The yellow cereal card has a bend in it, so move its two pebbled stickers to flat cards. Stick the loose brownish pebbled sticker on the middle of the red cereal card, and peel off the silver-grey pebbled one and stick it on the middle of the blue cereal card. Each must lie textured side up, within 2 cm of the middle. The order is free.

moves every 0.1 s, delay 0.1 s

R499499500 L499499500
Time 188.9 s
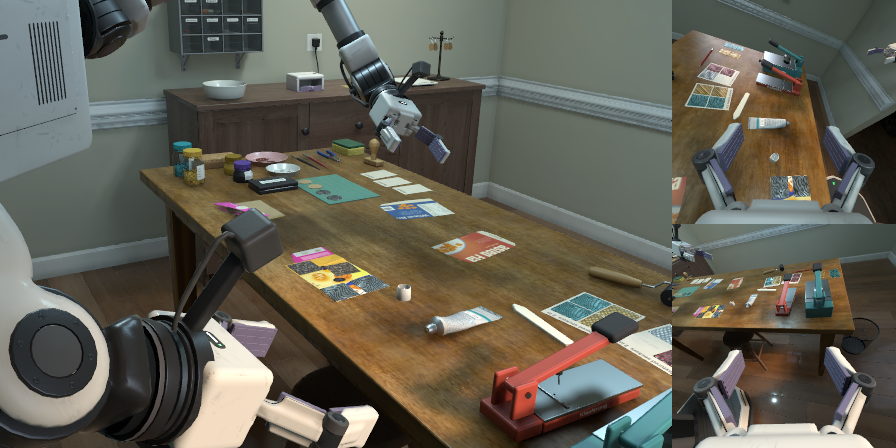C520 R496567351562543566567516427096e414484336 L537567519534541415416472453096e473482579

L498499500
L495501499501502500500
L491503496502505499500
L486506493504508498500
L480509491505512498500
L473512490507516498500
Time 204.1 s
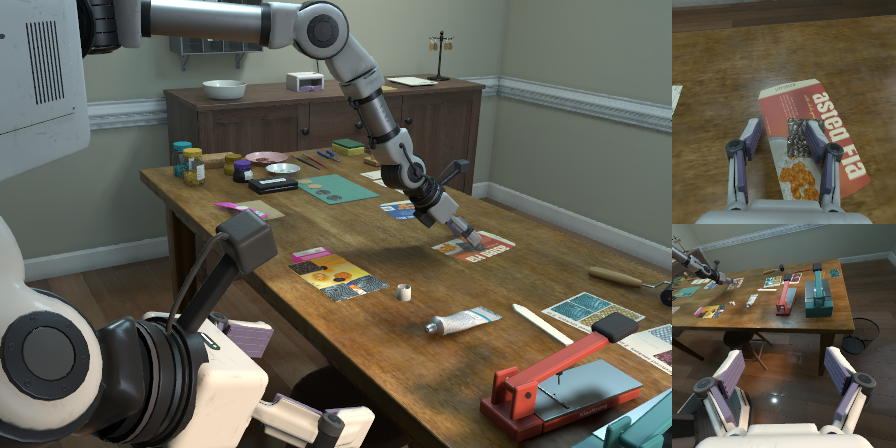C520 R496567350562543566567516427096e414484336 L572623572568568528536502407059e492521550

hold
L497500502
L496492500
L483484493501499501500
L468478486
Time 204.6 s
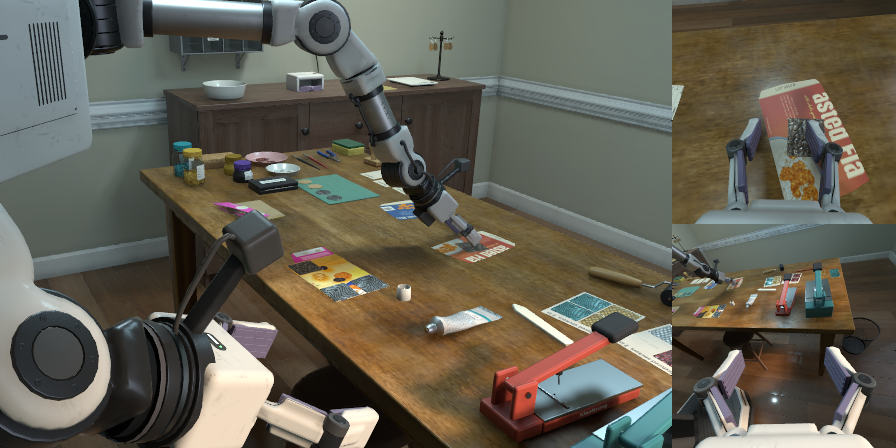C520 R496567351562543566567516427096e414484336 L571622572567569528536503407059e492519551

L455479480500497500500
L451485478500497500500
L450491477499496500500
L451493477499496500500
L450495476499496500500
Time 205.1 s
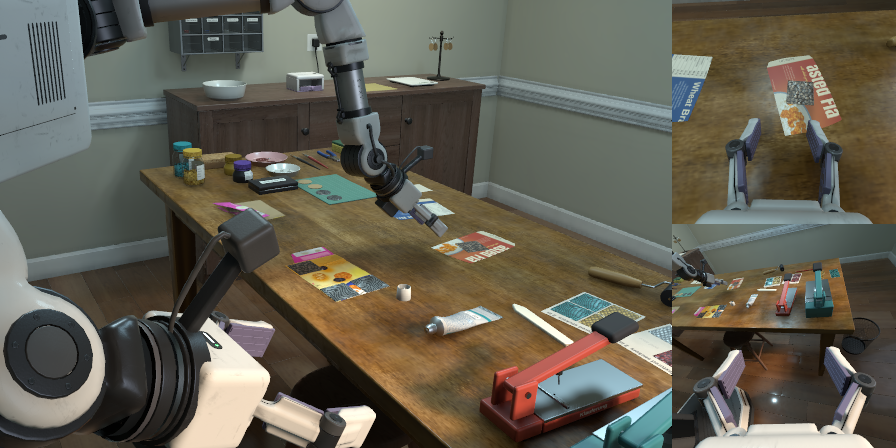C520 R496567351562543566567516427096e414484336 L546614561566569531541502409059e491500551

L449496477499496500500
L449497477499496500500
L449498477499497500500
L449500477499497501500
L449501476499496501500
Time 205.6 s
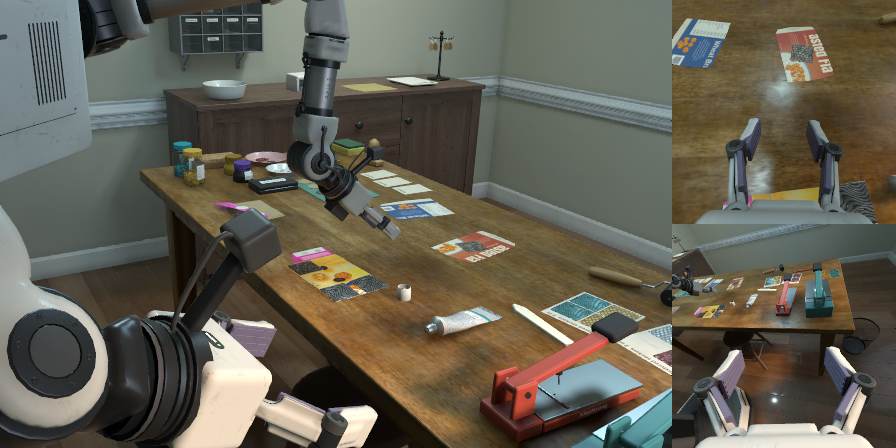C520 R496567351562543566567516427096e414484336 L523612550564569533546501411059e491497543

L449503476499496500500
L449504476499496500500
L449507477499496500500
L451510478500496500500
L459515483500497500500
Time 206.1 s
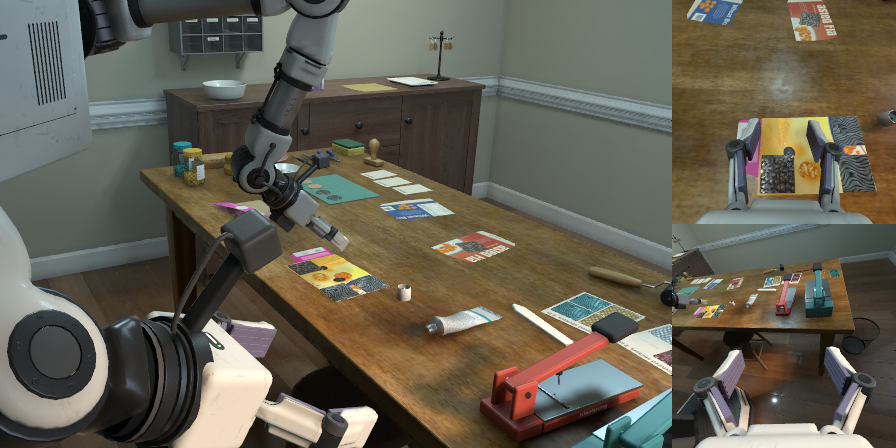C520 R496567351562543566567516427096e414484336 L498614539562570537551499414059e492502519

L472517488
L484513494
hold
L498501501
hold
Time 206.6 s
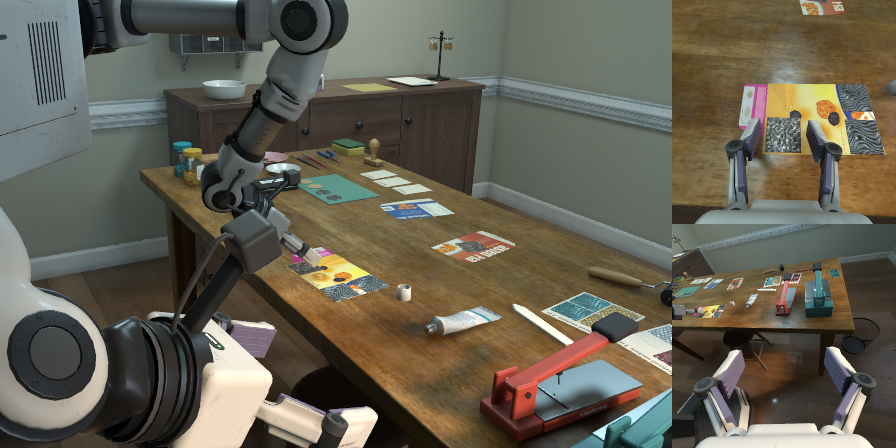C520 R496567351562543566567516427096e414484336 L488620534561569538553500415059e490513502

hold
L501506501
L502511502
L502512502
L500508502
L499505501
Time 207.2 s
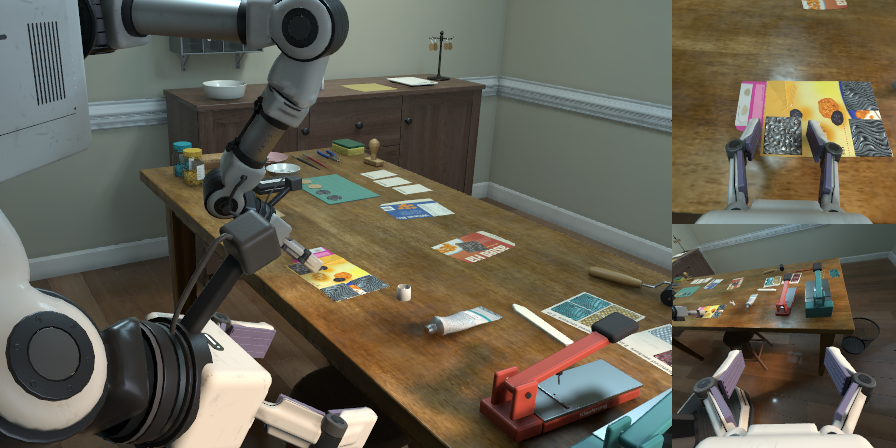C520 R496567350562543566567516427096e414484336 L489623534561569538553500415059e490517503

L499506501500499500500
hold
L499505501499500501497
hold
L499506501499500502496
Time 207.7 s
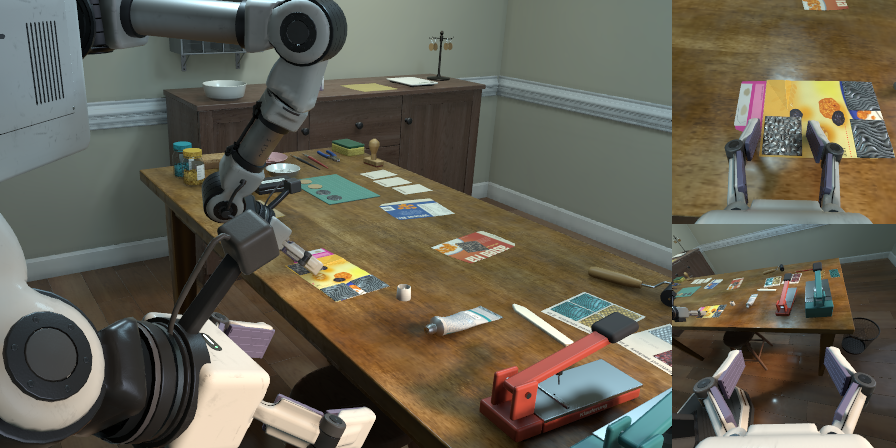C520 R496567350562543566567516427096e415484336 L489624534562569538553499415059e490517503

L499506501500500501490
L499506501500500501510
L500507502500500502506
hold
hold
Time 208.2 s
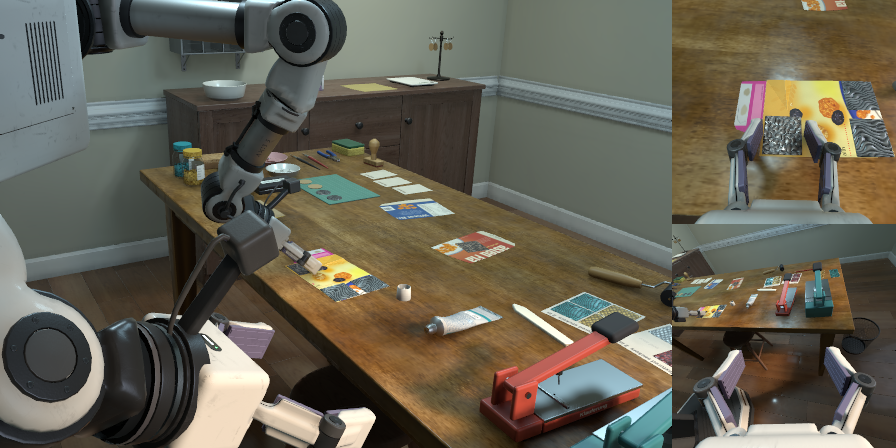C520 R496567350562543566567516427096e415484336 L489624534562569539554499416061e490518502

hold
L500505502499500501490
L500505502499500501490
L501506502499500501490
L501506502500500501490
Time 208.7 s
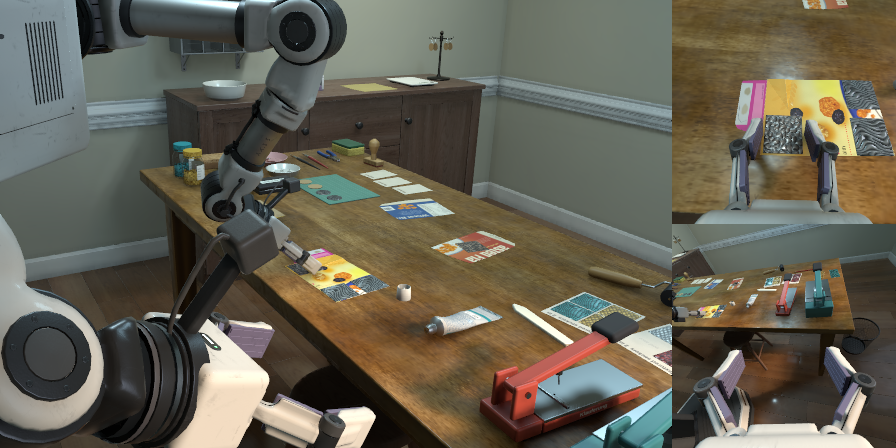C520 R496567350562543566567516427096e415484336 L488623534562569538553499416052e490517502

L501507502500500501490
L501507502501500502500
L501507502503500503500
L501507502504500504500
L501505502505500505500
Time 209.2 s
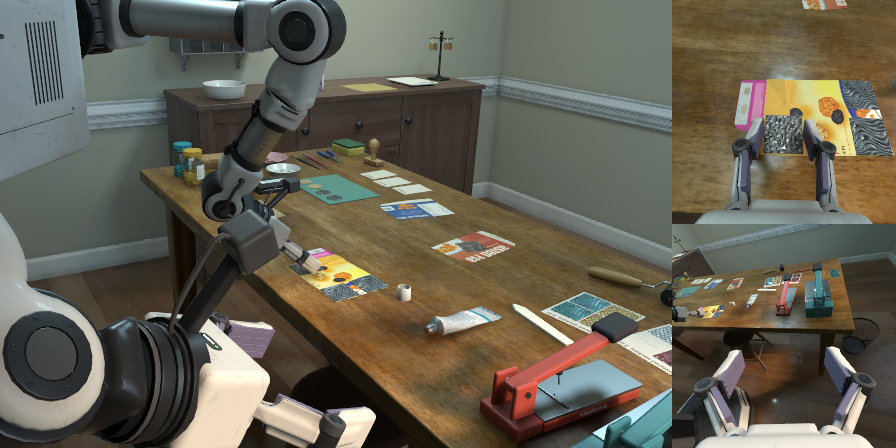C520 R496567350562543566567516427096e415484336 L488623534562569539554499416050e490517502

L501499502505500505500
L501493502
L500488504500499501500
L499487504499500499500
L498493502499500499500
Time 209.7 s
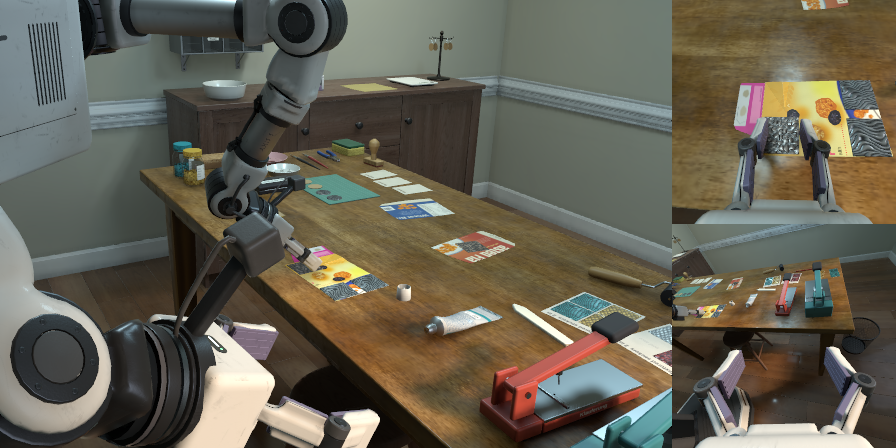C520 R496567351562543566567516427096e414484336 L489620534559570541554504416041e489512500

L498498501
hold
hold
hold
L499501501498500498518
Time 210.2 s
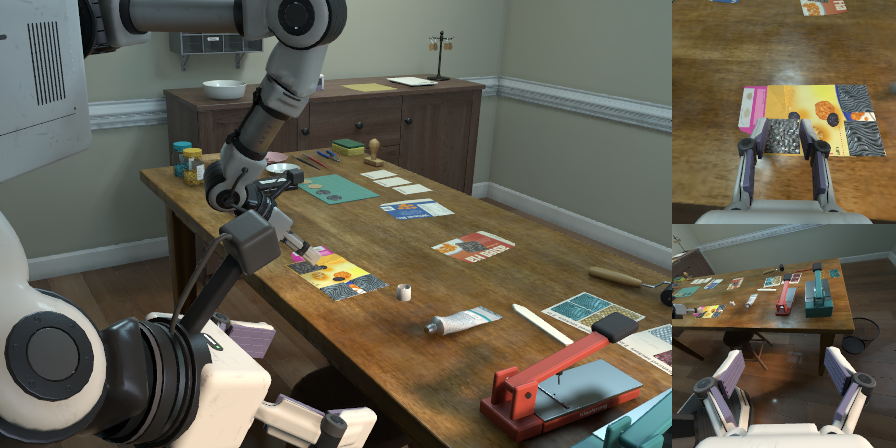C520 R496567350562543566567516427096e414484336 L489619534559569541553504416041e489511500

L499502501496500497500
L499502501
R499499501
hold
hold
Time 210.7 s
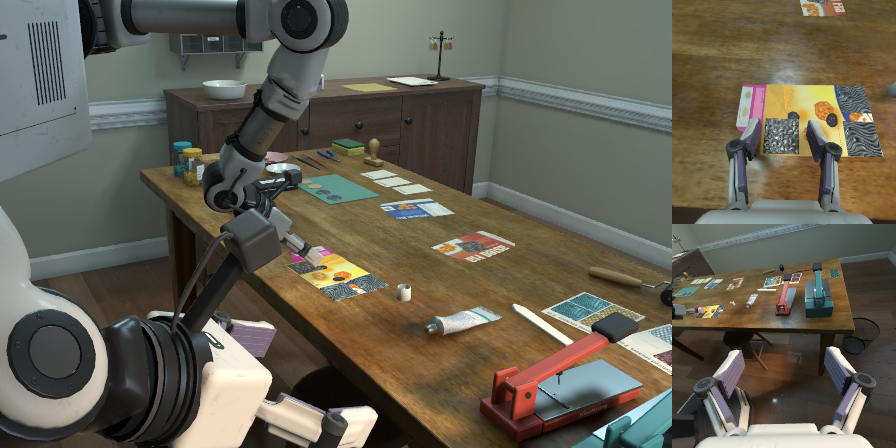C520 R496567350562543566567516427096e414484336 L488620534561569538554500416059e490513502

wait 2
L499507502
L499513503500501500500
L499513503
L499508503
L500505501
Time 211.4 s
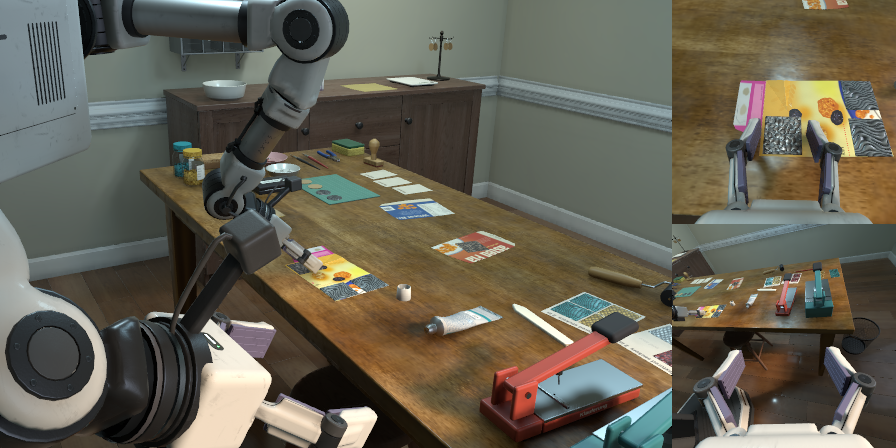C520 R496567350562543566567516427096e414484336 L488623535562569538553500415059e490517504

L500506501
hold
L499506502
hold
hold
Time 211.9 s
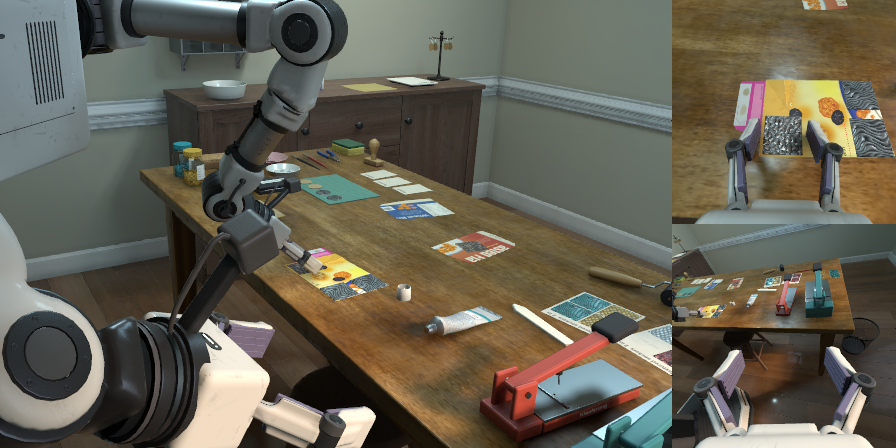C520 R496567350562543566567516427096e415484336 L488624535562568538553499415060e490518504

hold
L499506502499500502490
L499506502499500502490
L500506502499500501490
L500507502500500501490
L500507502500500502490
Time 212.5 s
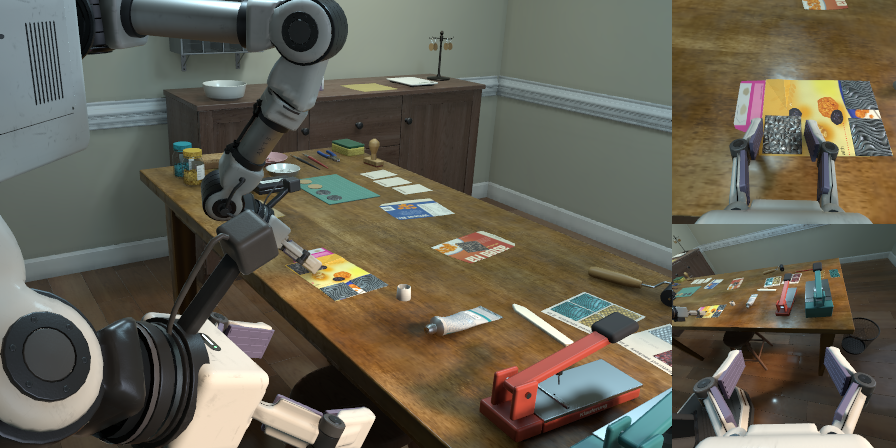C520 R496567350562543566567516427096e415484336 L488623535562569538553498415051e490518504

L500508502500500502490
L500508502501500502500
L500508502502500503500
L501507501503500504500
L501507501505500506500
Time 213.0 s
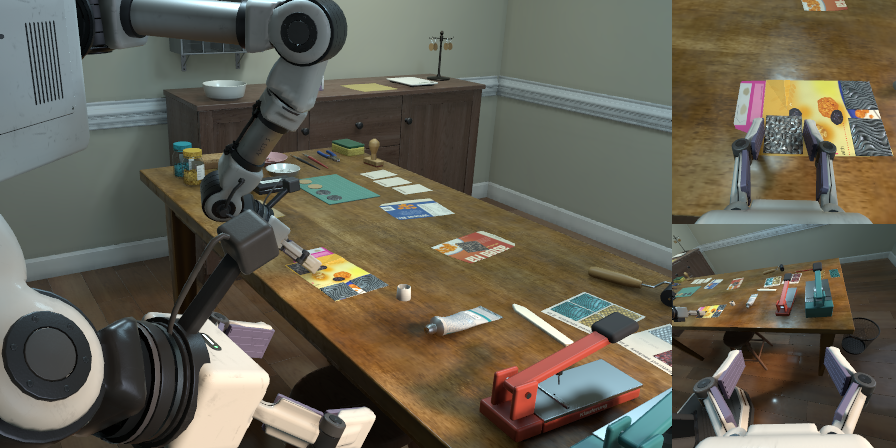C520 R496567350562543566567516427096e415484336 L488623535562568538553499415050e490518503

L501503501
L500496502505500505500
L500490502501500502500
L499485503498500499500
L498486502497500498500
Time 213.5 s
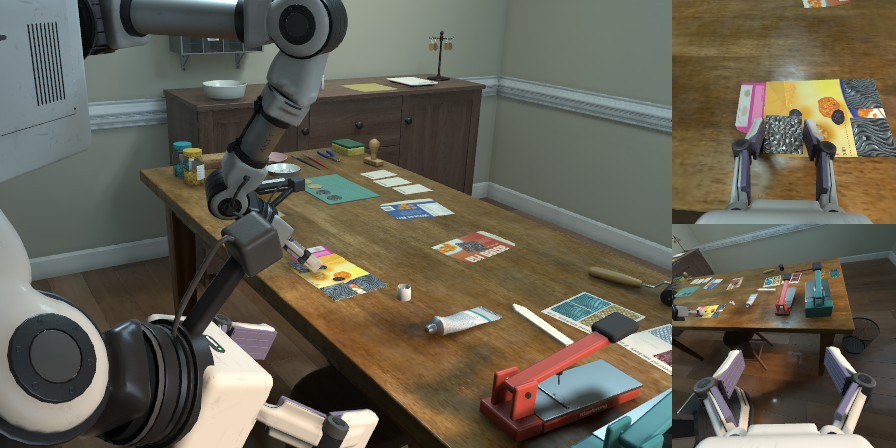C520 R496567350562543566567516427096e414484336 L489621535559570541553505415050e489512501

hold
hold
L500500501
hold
L501499504
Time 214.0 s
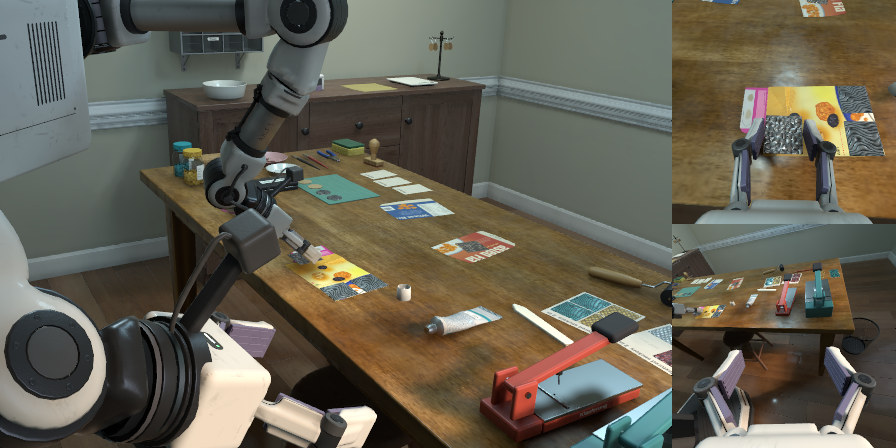C520 R496567350562543566567516427096e414484336 L488618535560570540553503415050e490511502

L509492516500499499500
L519485529499498499500
L527484540499498499500
L530488545499498499500
L530491546500498499500
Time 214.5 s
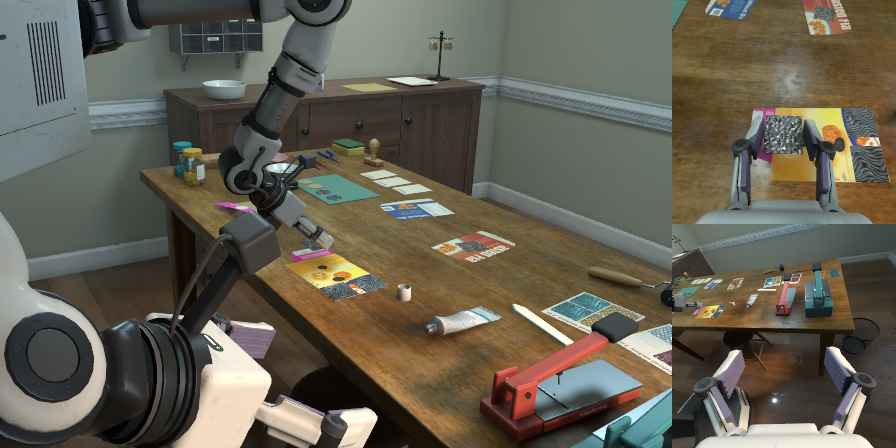C520 R496567350562543566567516427096e414484336 L497613547559570541555502416050e493501533

L530492545500497499500
L531493545
L532495546500498500500
L532497546500498500500
L531498545500497499500
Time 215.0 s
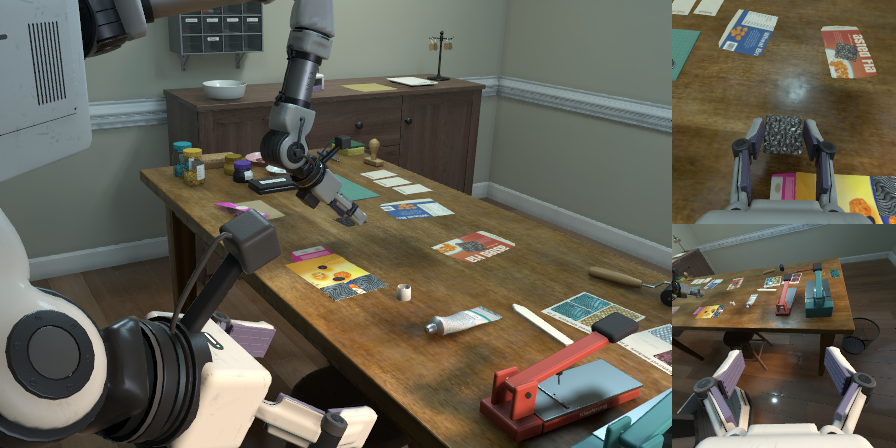C520 R496567350562543566567516427096e414484336 L512610567558570542558502418050e486497563

L531499545500497499500
L531500545500497499500
L531501544
L531502544500498499500
L531504544499497499500
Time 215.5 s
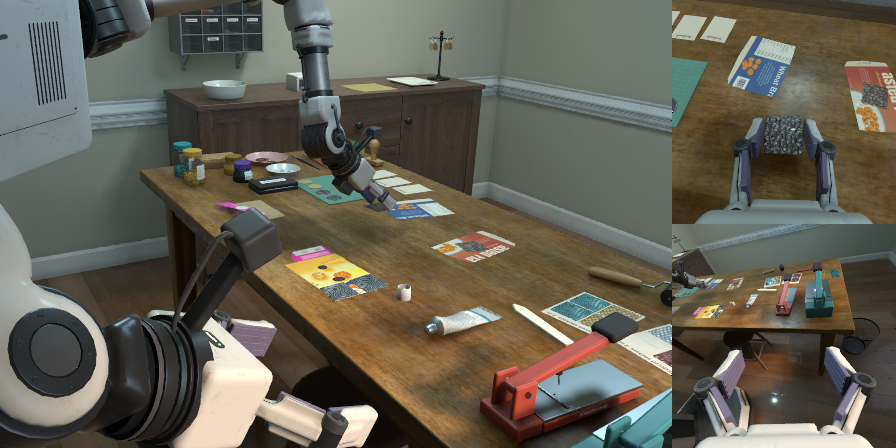C520 R496567351562543566567516427096e414484336 L530611592556570545561501421050e477499582

L531505545
L531508544500497499500
L530511541
L528515536500498500500
L523517529
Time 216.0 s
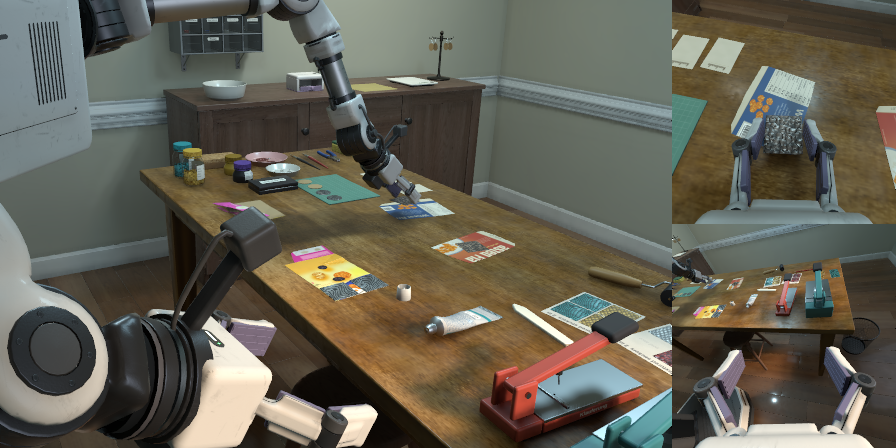C520 R496567351562543566567516427096e414484336 L546616614555570547565500424050e479510582

L515518518
L508517508500500499500
L502513501
L500508499
hold
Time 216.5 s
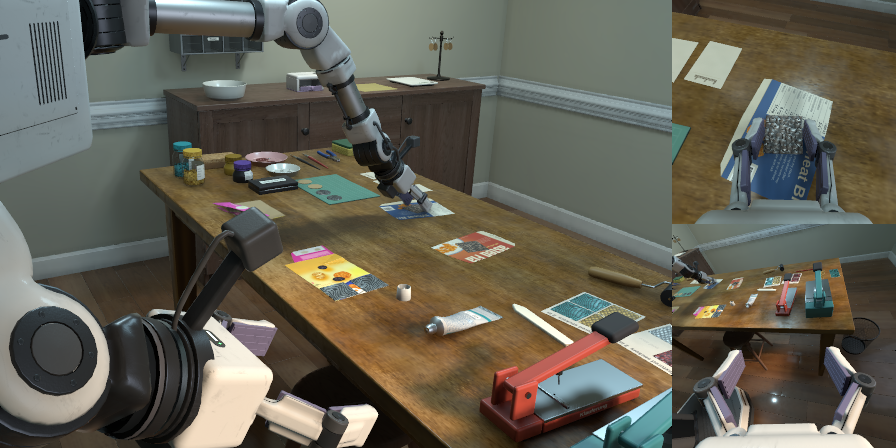C520 R496567351562543566567516427096e414484336 L552623622555569547566500424050e482520578

hold
hold
L499500500500500500500
hold
hold
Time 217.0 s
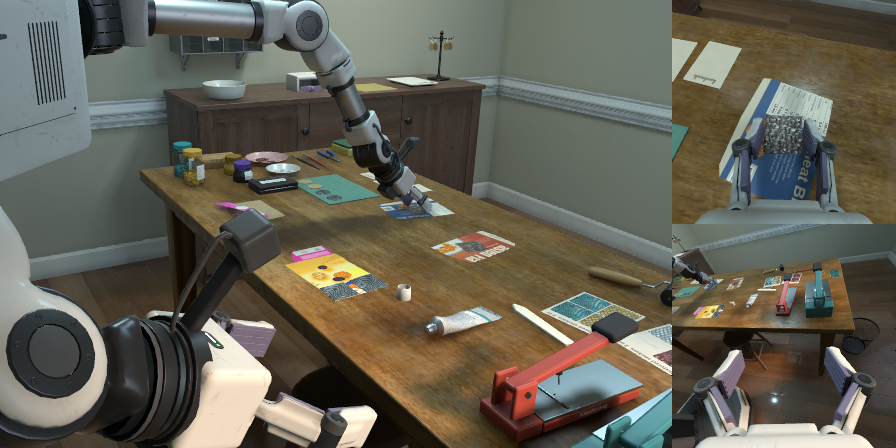C520 R496567351562543566567516427096e414484336 L552623622555569547565500424050e482520578

L499500500
hold
L499499500
hold
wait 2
L498499499500500500510
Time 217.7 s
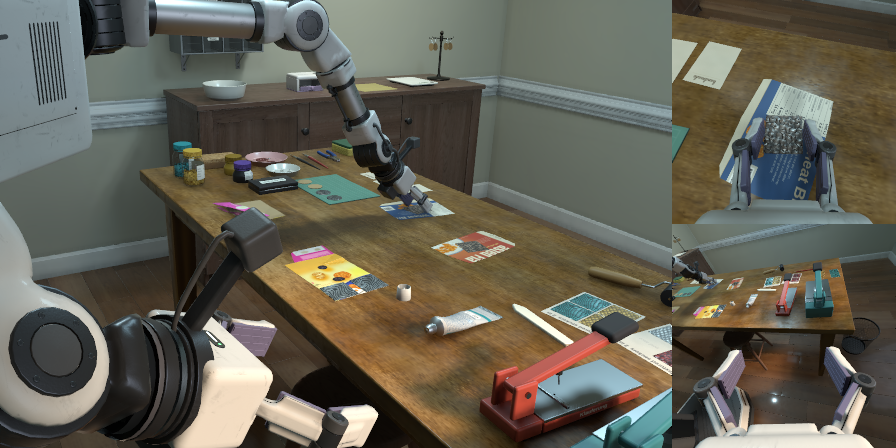C520 R496567351562543566567516427096e414484336 L552623622555569547565500424050e482520578

L499501498500500500509
L499502498
hold
L498501500499500500500
L499499501
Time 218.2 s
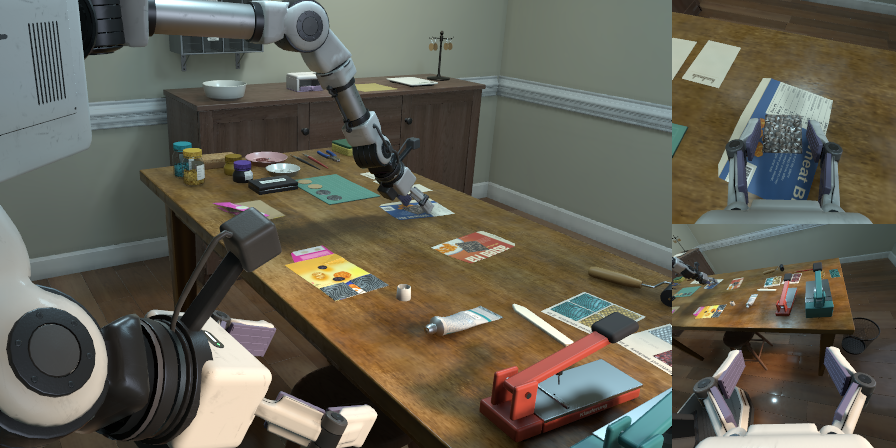C520 R496567351562543566567516427096e414484336 L552624622555569547565500424059e482521577

L498497503500500500500
L498494503
L497492503
L493492507501500500500
L488494512502500501500
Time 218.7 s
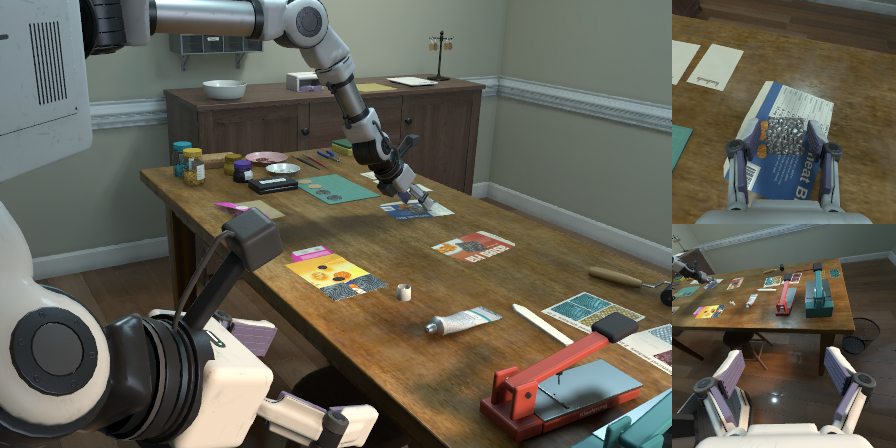C520 R496567351562543566567516427096e414484336 L551621623555569547565500424059e481518580

L486499515502500502500
L489504512
L493510507
L496514503
L498510500
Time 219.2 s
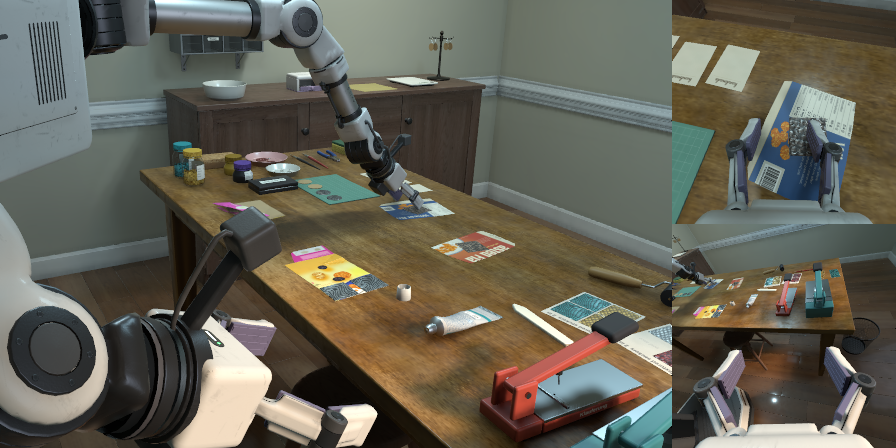C520 R496567351562543566567516427096e414484336 L547623628554569549565502424060e479520582

hold
hold
hold
hold
L498501501499500502536
